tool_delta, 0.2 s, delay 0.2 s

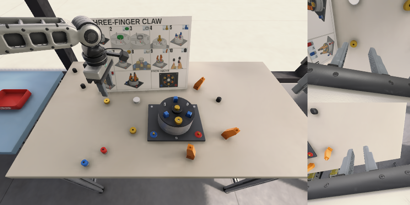R 436 295 284, 0 100 -1, 100 0 1, 22. L -175 379 369, 0 100 0, -13 0 -99, 47. Base. Head 0 52. Camera 487, 0 78 62, 100 0 0

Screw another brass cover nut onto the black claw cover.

R500500500 L468489547500500460500 B500500500
